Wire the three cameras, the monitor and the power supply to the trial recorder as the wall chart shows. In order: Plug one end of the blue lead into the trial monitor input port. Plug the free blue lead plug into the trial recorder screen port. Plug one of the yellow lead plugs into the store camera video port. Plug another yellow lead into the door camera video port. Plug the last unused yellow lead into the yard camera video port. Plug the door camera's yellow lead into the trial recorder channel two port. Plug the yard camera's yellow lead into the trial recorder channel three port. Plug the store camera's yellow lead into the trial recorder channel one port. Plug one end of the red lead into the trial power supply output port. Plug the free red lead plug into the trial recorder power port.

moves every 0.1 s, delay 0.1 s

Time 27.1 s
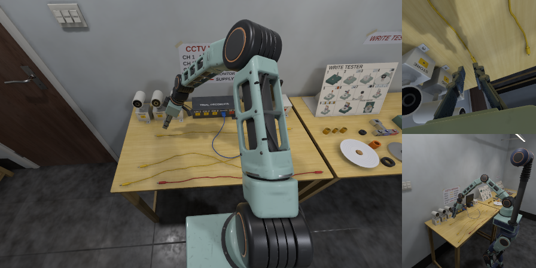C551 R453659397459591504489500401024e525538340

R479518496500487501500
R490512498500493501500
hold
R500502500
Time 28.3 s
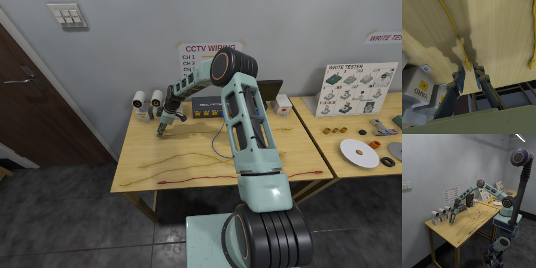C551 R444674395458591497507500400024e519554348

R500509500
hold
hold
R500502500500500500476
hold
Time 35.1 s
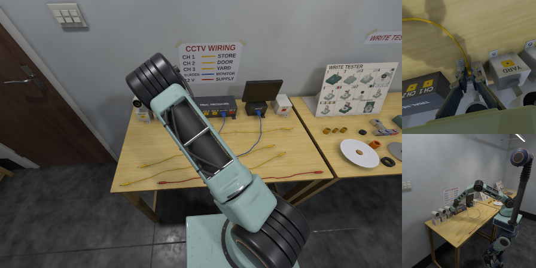C551 R465668421498591542400500494010e476548325

hold
R500500498500500500513
hold
hold
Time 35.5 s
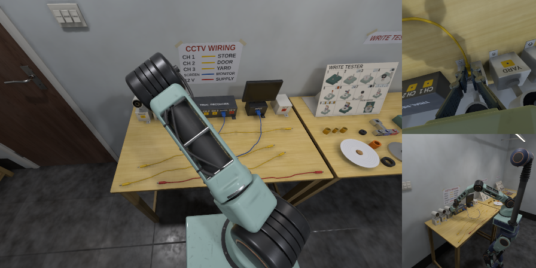C551 R465668421498590543400500494011e476548325

hold
hold
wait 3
R500500501
hold
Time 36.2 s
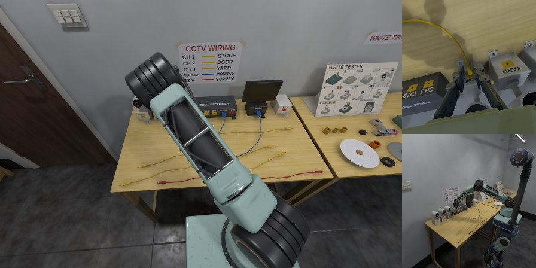C551 R465668421498590543400500494024e476547325

hold
hold
R500494497
R500487493500499500500
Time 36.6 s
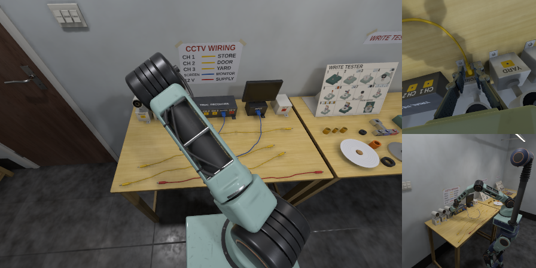C551 R465668421498590543400500494024e476548325

R499478485500493500500
R496473476500487500500
R493473469500481500500
R489479464499476500500
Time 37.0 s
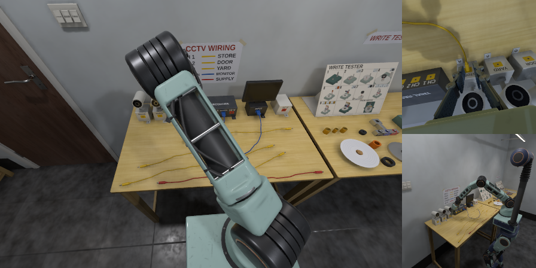C551 R463658413491590542402500480024e481537321

R486486462499474500500
R484491460500473500500
R482494459500473500500
R482496459499473500500
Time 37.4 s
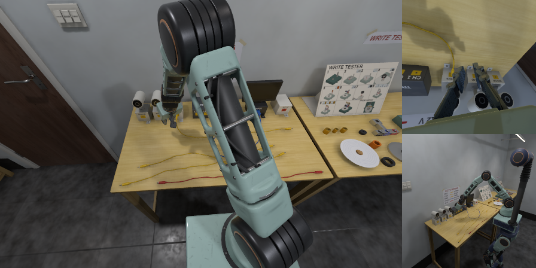C551 R457652396476590536417500444024e497523319

R481499460499473500500
R481501461499473500500
R480503460499473500500
R479505460499472500500
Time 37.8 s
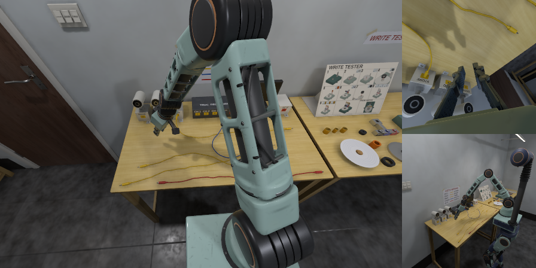C551 R449652378464590524446501416024e509520321

R479507460499472500500
R480509462499473500500
R481513463499474500500
R481517465500474500500
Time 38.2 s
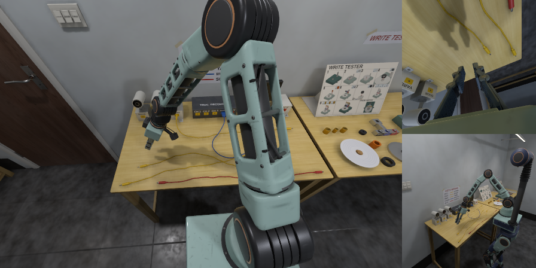C551 R439655361458591506486500401024e514522326

R483520471500475500500e494520517
R486522476499478500500e493522517
R491518486499485501500e495519514
R496513493500491501500e498513510
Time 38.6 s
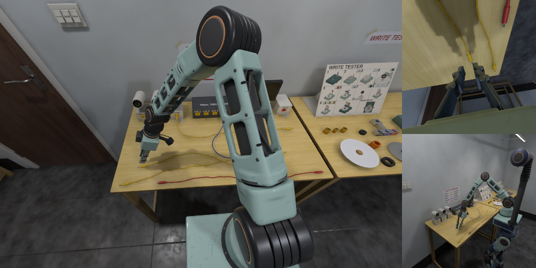C551 R433664349459591491521500402024e511530332

R499506498500496500500
hold
R501500500500500500500
hold
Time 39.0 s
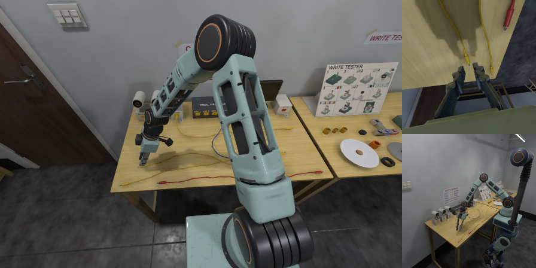C551 R432666348459591489526500403024e510534335

R500501500
R498506500
R498513500
R498517501
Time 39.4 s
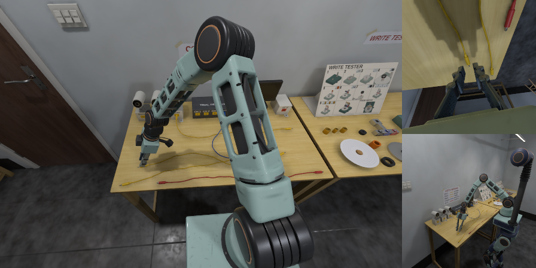C551 R432668348459591489526500403024e510535336

R498518500
R499515499
R500512500
R500508501
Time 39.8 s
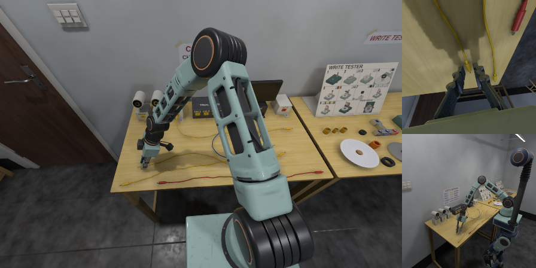C551 R431675348459591489526500403024e508540339

R500504500
R500502500
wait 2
R500501500500501500490
R500501500500501500490
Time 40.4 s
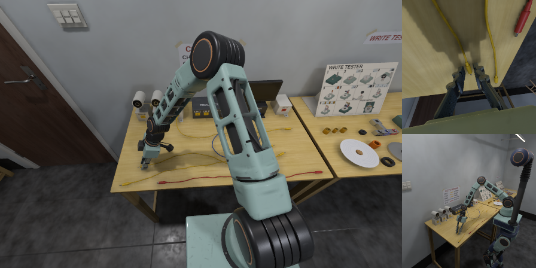C551 R431677348459591489526500403024e507542340

R500501500500500500490
R500501500500500500486
hold
hold
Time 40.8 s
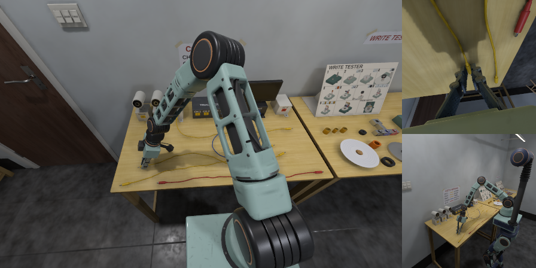C551 R431677348459590489525500403012e508542340

hold
hold
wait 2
R500495501500502500500
R500488502500505500500
